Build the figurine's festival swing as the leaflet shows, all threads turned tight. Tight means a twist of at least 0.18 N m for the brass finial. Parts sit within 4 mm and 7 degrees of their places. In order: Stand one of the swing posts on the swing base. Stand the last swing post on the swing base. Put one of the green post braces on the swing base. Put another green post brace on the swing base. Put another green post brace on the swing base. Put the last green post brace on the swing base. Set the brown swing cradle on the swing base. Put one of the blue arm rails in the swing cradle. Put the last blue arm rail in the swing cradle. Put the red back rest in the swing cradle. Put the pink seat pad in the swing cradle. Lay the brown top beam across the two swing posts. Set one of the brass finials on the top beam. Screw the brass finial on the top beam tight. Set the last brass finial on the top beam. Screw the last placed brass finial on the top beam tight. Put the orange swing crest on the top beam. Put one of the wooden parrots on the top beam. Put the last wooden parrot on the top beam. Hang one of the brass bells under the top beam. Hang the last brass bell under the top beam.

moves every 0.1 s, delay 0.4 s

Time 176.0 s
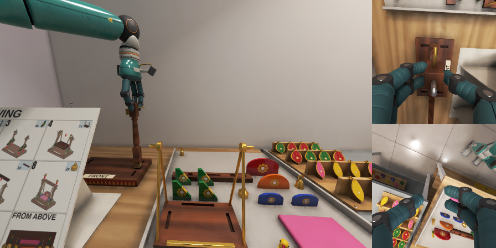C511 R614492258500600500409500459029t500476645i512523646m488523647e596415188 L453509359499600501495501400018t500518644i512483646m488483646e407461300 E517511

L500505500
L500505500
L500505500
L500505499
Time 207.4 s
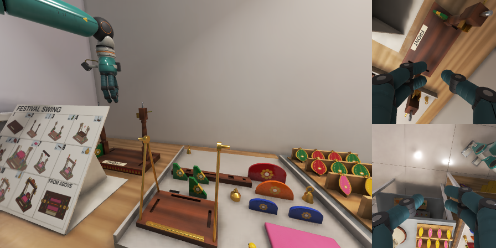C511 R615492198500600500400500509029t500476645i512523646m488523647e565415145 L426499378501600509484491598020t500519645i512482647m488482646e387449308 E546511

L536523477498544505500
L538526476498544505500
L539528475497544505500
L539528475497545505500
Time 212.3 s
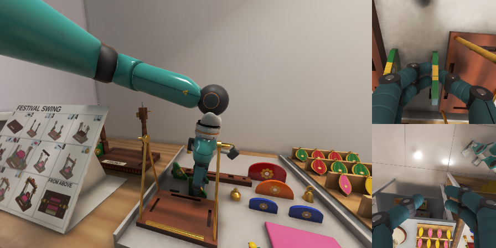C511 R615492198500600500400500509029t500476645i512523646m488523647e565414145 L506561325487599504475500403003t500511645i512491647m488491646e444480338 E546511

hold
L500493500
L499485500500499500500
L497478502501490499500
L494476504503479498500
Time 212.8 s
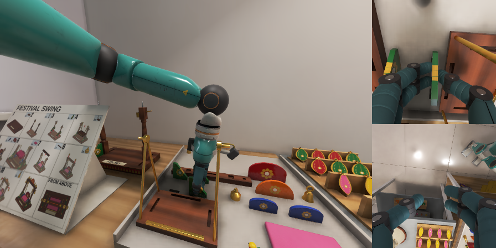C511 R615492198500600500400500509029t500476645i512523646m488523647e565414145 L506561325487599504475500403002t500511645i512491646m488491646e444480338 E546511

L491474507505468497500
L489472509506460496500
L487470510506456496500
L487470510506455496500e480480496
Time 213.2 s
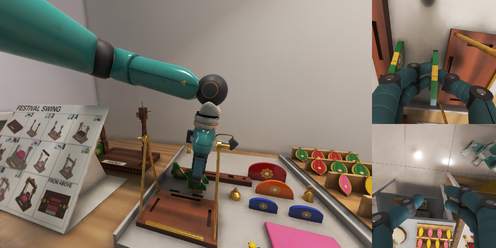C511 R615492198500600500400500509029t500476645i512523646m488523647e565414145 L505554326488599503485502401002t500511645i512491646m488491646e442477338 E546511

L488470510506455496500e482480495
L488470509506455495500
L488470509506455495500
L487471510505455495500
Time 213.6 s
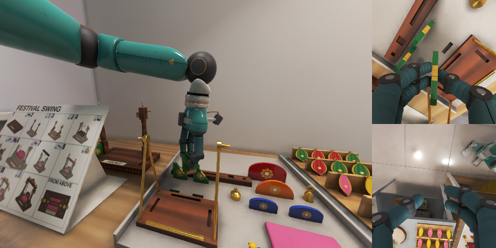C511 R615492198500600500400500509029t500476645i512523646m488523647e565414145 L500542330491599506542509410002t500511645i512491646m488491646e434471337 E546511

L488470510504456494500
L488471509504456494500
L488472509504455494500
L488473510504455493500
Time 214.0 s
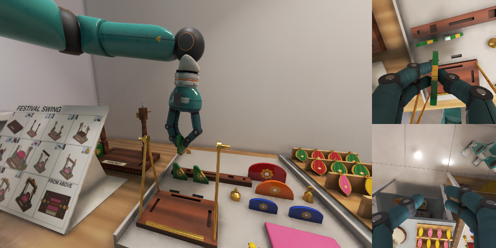C511 R615492198500600500400500509029t500476645i512523646m488523647e565415145 L495529334494599509589510456002t500511645i512491646m488491646e425463334 E546511

L487479511504456493500
L487486510503456493500e484489491
L487494510503455492500e484492491
L486501511503455492500
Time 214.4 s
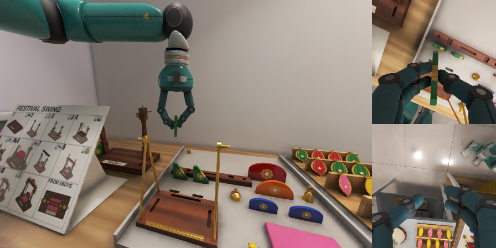C511 R615492198500600500400500509029t500476645i512523646m488523647e565415145 L490517338497599512598501521002t500511645i512491646m488491646e418458331 E546511

L485512511502456491500
L485517512501456490500
L484523512501456490500
L484526512501456490500
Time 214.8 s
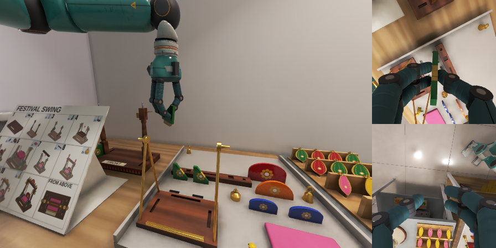C511 R615492198500600500400500508029t500476645i512523646m488523647e565415145 L484512343499599515564489576002t500511645i512491646m488491646e411454327 E546511

L485527511501456490500
L485527511501456489500
L485528512501456489500
L485528512501456490500
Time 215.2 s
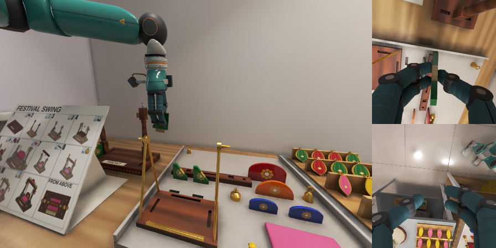C511 R615492198500600500400500509029t500476645i512523646m488523647e565415145 L478520348503598517503483598002t500511645i512491646m488491646e404455324 E546511

L485528511501456490500
L485526511501457490500
L488521509501464491500
L491516507501474493500
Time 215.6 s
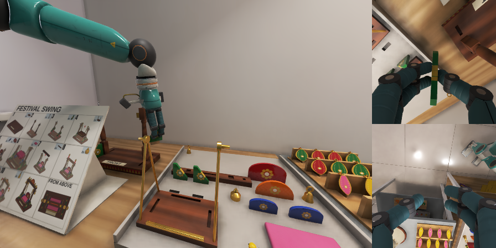C511 R615492198500600500400500509029t500476645i512523646m488523647e565415145 L472532353506598521441486579002t500511645i512491646m488491646e399455321 E546511

L495509503501486496500
L498503501500495499500
hold
hold
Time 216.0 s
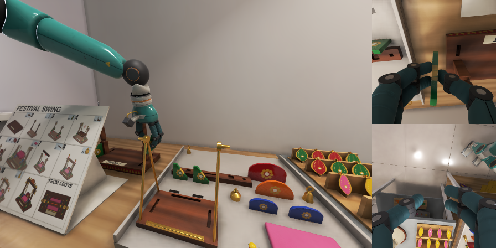C511 R615492198500600500400500509029t500476645i512523646m488523647e565415145 L466542357506597526406496534002t500511645i512491646m488491646e397457320 E546511

hold
hold
L494502502500500499500
L486506505500501498500
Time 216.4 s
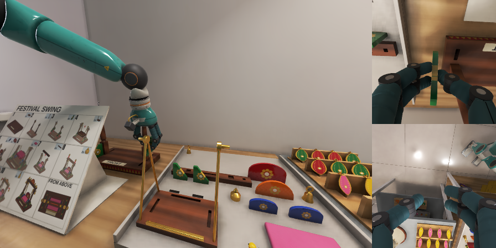C511 R615492198500600500400500509029t500476645i512523646m488523647e565415145 L465544358505596526404498526002t500511645i512491646m488491646e397457320 E546511

L477510508499501498500
L473512509499500498500
L476512509
L483512507
L491511506
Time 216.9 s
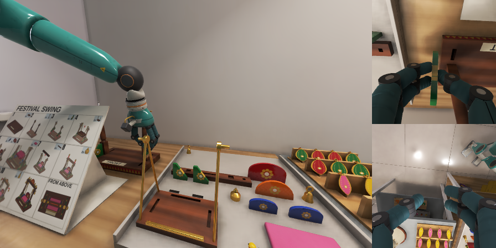C511 R615492198500600500400500509029t500476645i512523646m488523647e565415145 L461545359507596526404500527002t500510645i512491646m488491646e395456319 E546511

L498509506
L501506504
hold
hold
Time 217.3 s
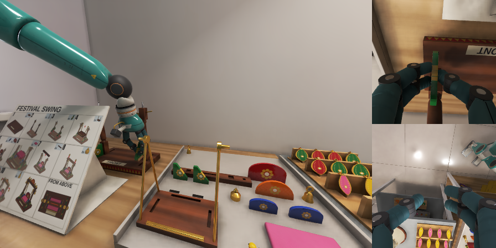C511 R615492198500600500400500509029t500476645i512523646m488523647e565415145 L452551363509596525404501527002t500511645i512491646m488491646e392455316 E546511

L500500499
L500501500
L501505502500500501500
L502508504
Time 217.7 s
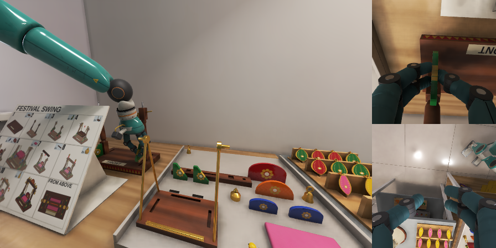C511 R615492198500600500400500509029t500476645i512523646m488523647e565415145 L452553364509596525404501527002t500511645i512491646m488491646e393456317 E546511

L502508503501500501500
L500505502
L499503500
L499502500
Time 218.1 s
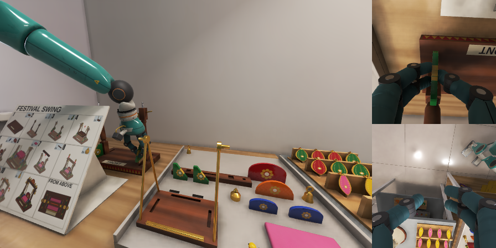C511 R615492198500600500400500509029t500476645i512523646m488523647e565415145 L453554365508596525404501527002t500510645i512491646m488491646e394456317 E546511

L500502500
L500502500
hold
hold
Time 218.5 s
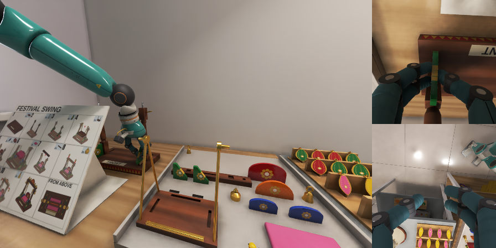C511 R615492198500600500400500509029t500476645i512523646m488523647e565415145 L453556365507596526404500527002t500511645i512491646m488491646e395458319 E546511

L501500500
hold
L500500500
L499500499499500500500
L499501497498500501500
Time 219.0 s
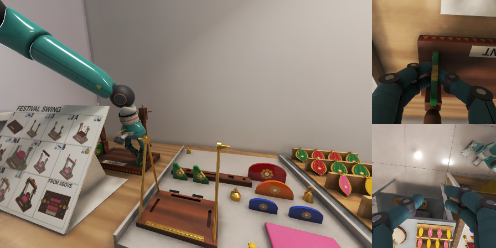C511 R615492198500600500400500509029t500476645i512523646m488523647e565415145 L453557365507596526404500527002t500510645i512491646m488491646e395458319 E546511

L499502500495500502500
L501503503492500502500
L501504504492500502500
L501504503494500502500
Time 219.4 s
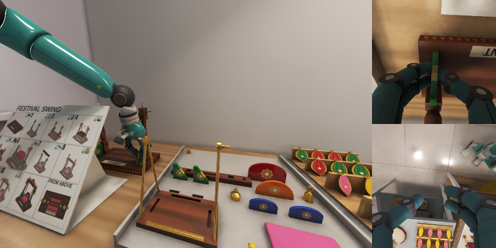C511 R615492198500600500400500509029t500476645i512523646m488523647e565415145 L453557365507596526404500527002t500510645i512491646m488491646e395458319 E546511

L501504502496499501500e507501505
L501505501
L500503500500500500500
L499501500
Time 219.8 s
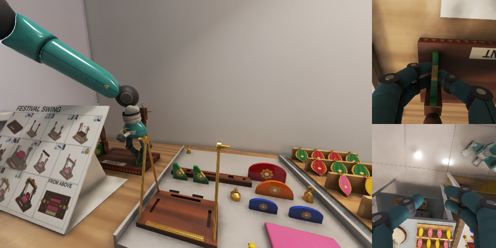C511 R615492198500600500400500509029t500476645i512523646m488523647e565415145 L453558366505598517404500527002t500510645i512491646m488491646e397460321 E546511

Lt500482491m500516492
hold
L500501500t500486493i500512494m500513494
Lt500495498i500504498m500504498
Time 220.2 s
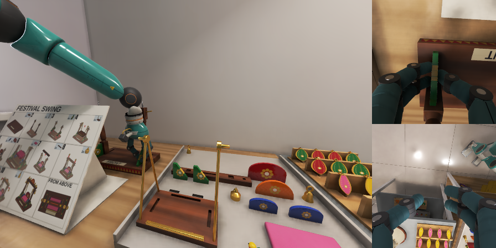C511 R615492198500600500400500509029t500476645i512523646m488523647e565415145 L453559366504599513404500526002t500510645i512491646m488491646e399461323 E546511

Lt500501500i500499500m500499500
Lt500502500i500498500m500498500
Lt500503500i500497500m500497500
Lt500504500i500496500m500496500
Lt500506500i500493500m500493500
Lt500504500
hold
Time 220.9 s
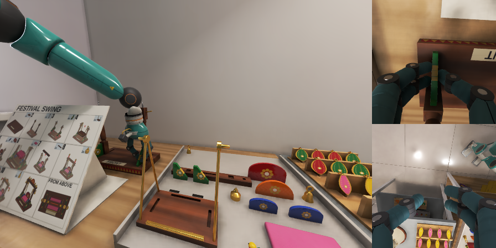C511 R615492198500600500400500509029t500476645i512523646m488523647e565415145 L453559366504599514404500527006t500513645i512489647m488489646e399461323 E546511

hold
Lt500501500
hold
L500498500
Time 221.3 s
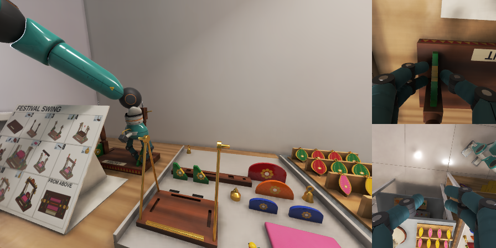C511 R615492198500600500400500509029t500476645i512523646m488523647e565415145 L453559366504599514404500527017t500518645i512484646m488484646e399461323 E546511

L500491498
L499482496
L499475495
L500471494
L505471493
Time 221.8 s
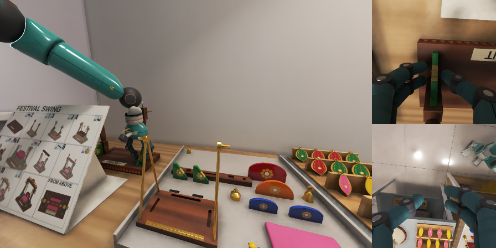C511 R615492198500600500400500509029t500476645i512523646m488523647e565415145 L453559366504599514404500527020t500519645i512482647m488482646e399461322 E546511

L513475493
L527486491
L540496489
L545502488
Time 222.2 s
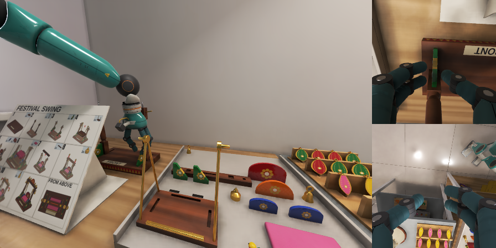C511 R615492198500600500400500509029t500476645i512523646m488523647e565415145 L453548364504599514404500526020t500519645i512482647m488482646e396457319 E546511

L543504489
L533503491
L521502494
L510501497
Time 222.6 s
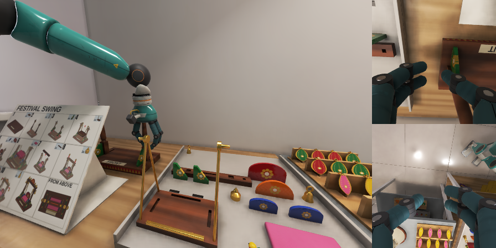C511 R615492198500600500400500509029t500476645i512523646m488523647e565415145 L466543360503599514404500527020t500519645i512482647m488482646e399457321 E546511

hold
hold
hold
L500500500 B499501498
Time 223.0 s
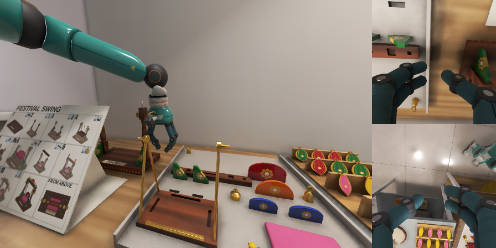C511 R615492198500600500400500509029t500476645i512523646m488523647e565415145 L478544356503599514404500526020t500519645i512482647m488482646e407462328 E546511

B495505493
B489511485
B484517478
B479522471
B475527464
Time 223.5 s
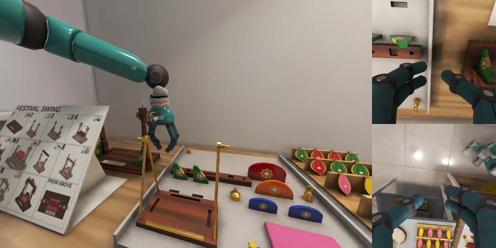C511 R615492198500600500400500509029t500476645i512523646m488523647e565415145 L478544356503599514404500526020t500519645i512482647m488482646e408462328 E546511

B471531458
B469534454
B467536452
B465538450
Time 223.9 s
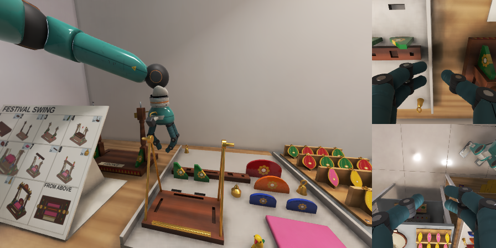C511 R615492198500600500400500508029t500476645i512523646m488523647e568415146 L478544356503599514404500526020t500519645i512482647m488482646e408462327 E546511

B465538448
B465538449
B466537451
B468535454
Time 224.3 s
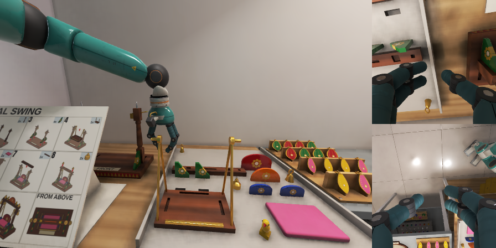C511 R615492198500600500400500509029t500476645i512523646m488523647e569415146 L478544356503599514404500526020t500519645i512482647m488482646e409462327 E546511

B471531458
B475527463
B479523469
B483518476
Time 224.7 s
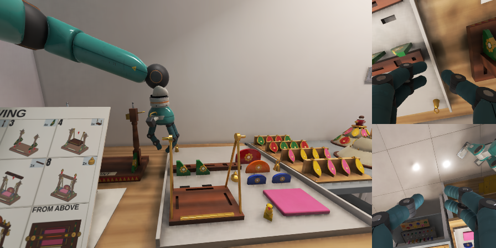C511 R615492198500600500400500509029t500476645i512523646m488523647e569415146 L478544356504599514404500526020t500519645i512482647m488482646e409462327 E546511

B488512483
B494506491
hold
hold
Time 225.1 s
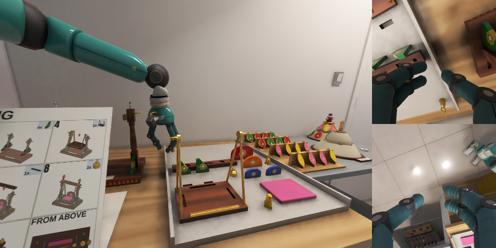C511 R615492198500600500400500509029t500476645i512523646m488523647e567415145 L479544356504599514404500526020t500519645i512482647m488482646e409462328 E546511

hold
hold
hold
hold
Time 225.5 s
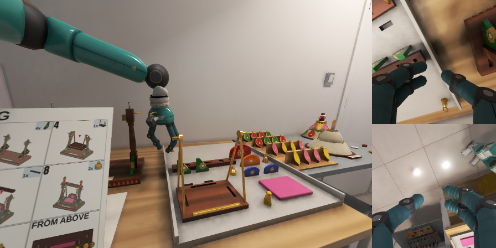C511 R615492198500600500400500509029t500476645i512523646m488523647e565415145 L478544356504599514404500527020t500519645i512482647m488482646e408462328 E546511

hold
L502500500499511502500
L504500500498523503500
L506500500496533504500
